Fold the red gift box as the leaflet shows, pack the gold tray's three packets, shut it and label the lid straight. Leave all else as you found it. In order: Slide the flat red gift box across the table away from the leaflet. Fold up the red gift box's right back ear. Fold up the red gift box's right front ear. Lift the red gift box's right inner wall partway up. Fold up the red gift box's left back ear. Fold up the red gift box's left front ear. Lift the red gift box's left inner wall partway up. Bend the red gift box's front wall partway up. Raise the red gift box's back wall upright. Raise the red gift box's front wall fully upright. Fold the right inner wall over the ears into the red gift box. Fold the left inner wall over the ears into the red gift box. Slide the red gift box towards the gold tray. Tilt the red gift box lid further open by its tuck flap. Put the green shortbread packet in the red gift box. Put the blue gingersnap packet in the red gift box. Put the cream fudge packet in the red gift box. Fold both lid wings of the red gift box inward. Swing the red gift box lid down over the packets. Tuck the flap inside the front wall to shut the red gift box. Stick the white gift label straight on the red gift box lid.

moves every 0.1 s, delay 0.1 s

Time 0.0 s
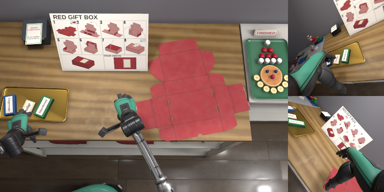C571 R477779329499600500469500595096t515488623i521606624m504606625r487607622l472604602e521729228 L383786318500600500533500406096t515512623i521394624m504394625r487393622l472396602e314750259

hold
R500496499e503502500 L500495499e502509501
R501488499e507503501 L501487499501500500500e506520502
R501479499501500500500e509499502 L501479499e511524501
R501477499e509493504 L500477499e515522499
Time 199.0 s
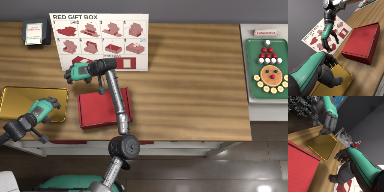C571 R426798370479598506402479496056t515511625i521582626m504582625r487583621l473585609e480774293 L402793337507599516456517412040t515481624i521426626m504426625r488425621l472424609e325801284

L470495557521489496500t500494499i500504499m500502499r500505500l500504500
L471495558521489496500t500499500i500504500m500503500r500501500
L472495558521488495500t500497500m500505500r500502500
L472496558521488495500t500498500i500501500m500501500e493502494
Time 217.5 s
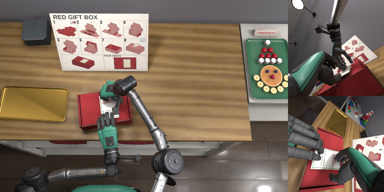C571 R465802350518598495406519528051t515514624i520580626m504580626r487580621l473582609e521772279 L463798329486554583508584446022t515472624i521435625m504434625r488434621l473432609e388805265

R500498499499505498500 L498495490499503499500
R499493492499510498500i500506500 L493491488497506500500e483500502
R497492477499517499500m500499500e520501489 L483486494493512501500e465496505
R497497468500519499500i500496500 L474483503490517501500
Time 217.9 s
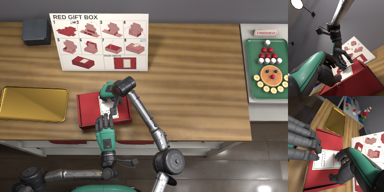C571 R464801348519598492409520537054t515514624i521586626m504581626r487580621l473582609e522772279 L462796326491557582505582443030t515476624i521431625m504431625r488430621l473428609e384805265

R497509475500514499500i500494500 L470481507489520500500
R497515488499507500500m500499500 L468482510488520500500t500505500i500495500m500495500r500495500l500495500
R499512497499503500500i500497500 L466485513488519502500t500510500i500490500m500490500r500490500l500491500
R501505499i501499500 L463488515488518504500l500491500e444473498
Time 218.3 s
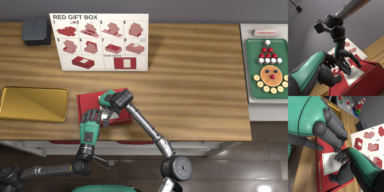C571 R463802339517598490417519552050t515514624i520579625m504579625r487580621l473582609e529774273 L450789329512569571487572432036t515478624i521428625m504428625r488427622l473425609e363801267

R502497499 L461491517488517505500e444467497
R503492492 L459492518488516506500
R504492477i501501500 L459493519487515506500
R505499468 L459492518487515506500
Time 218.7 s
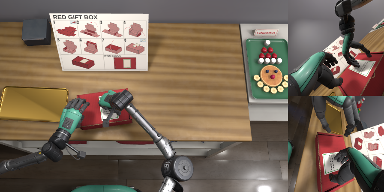C571 R464801337517598489417520553050t515514624i521579625m504579626r487580621l473582609e530774273 L435786335521581555465558426050t515486624i521421625m504421625r488420621l473418609e341789265

R503510476i500501500 L459492518487516506500
R501515490i499500500 L458493518487516506500
R500511499 L458493520487515506500
R501504500m500501500 L465494517489513504500
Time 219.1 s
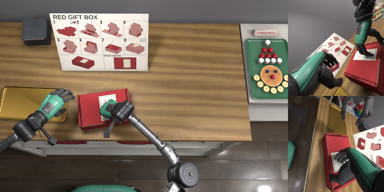C571 R464803329517598490417519553049t515514624i521578625m504578625r487580621l473582609e535776268 L418782342523591535445541428050t515486624i521421625m504421625r488420621l473418609e327774262

R502495500 L481497510494508502500
R506485501m500502500 L495500503
R514474504499503499500
R524470508500504501500
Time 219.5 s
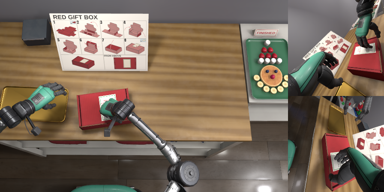C571 R466799330517598489417520553050t515514624i521579625m504580625r487580621l473582609e535775268 L410781346523594526437534430050t515486624i521421625m504421625r488420621l473418609e324769261

R533474513502501504500
R540480518504497506500
R546484521505494508500
R548485523505493509500
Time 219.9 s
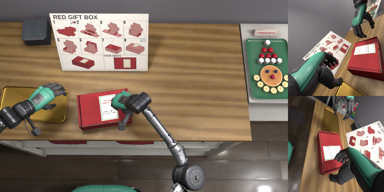C571 R480789335511599492416514553050t515514624i521579625m504580625r487580621l473582609e540771266 L410781345523594526437534430050t515486624i521421625m504421625r488420621l473418609e324768262

R549485523506493509500
R541487520505494507500
R524493511503497504500
hold
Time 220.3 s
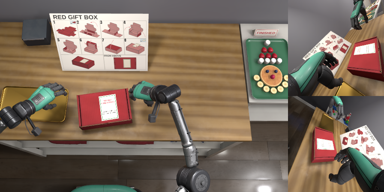C571 R498784344500600500411500546050t515514624i521579625m504580625r487580621l473582609e543769263 L411781345523594526437534430050t515486624i521421625m504421625r488420621l473418609e324769262

hold
hold
R500500500
hold
L500499498
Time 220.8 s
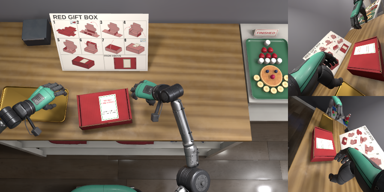C571 R498784344500600500411500546050t515514624i521579625m504580625r487580621l473582609e543769263 L411781345523594526437534430050t515486624i521421625m504421625r488420621l473418609e324769262

hold
hold
hold
hold
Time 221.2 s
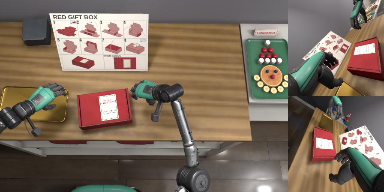C571 R498784344500600500411500546050t515514624i521579625m504580625r487580621l473582609e543769263 L410781345523594526437534430050t515486624i521421625m504421625r488420621l473418609e324768261

hold
hold
hold
hold
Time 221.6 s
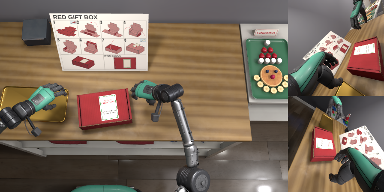C571 R498784344500600500411500546050t515514624i521579625m504580625r487580621l473582609e543769263 L410781345523594526437534430050t515486624i521421625m504421625r488420621l473418609e324768261

hold
hold
hold
hold
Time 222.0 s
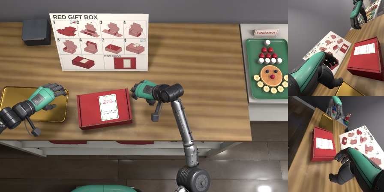C571 R498784344500600500411500546050t515514624i521579625m504580625r487580621l473582609e543769263 L410781345523594526437534430050t515486624i521421625m504421625r488420621l473418609e324768261

done
